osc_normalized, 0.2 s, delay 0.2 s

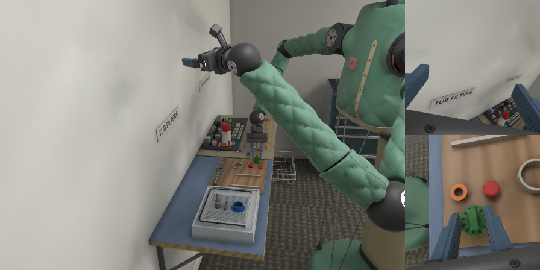R 439 -376 48, 18 57 -80, 95 -31 -1, 31. L 782 113 698, 38 -92 -7, -91 -39 13, 110. Camera 935 1117 884, -12 -90 -41, -98 17 -7

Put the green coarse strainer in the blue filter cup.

[0.000, 0.000, 0.000, 0.004, -0.006, 0.001, 0.44, 0.000, 0.001, 0.000, 0.000, 0.000, 0.000, -1.00]
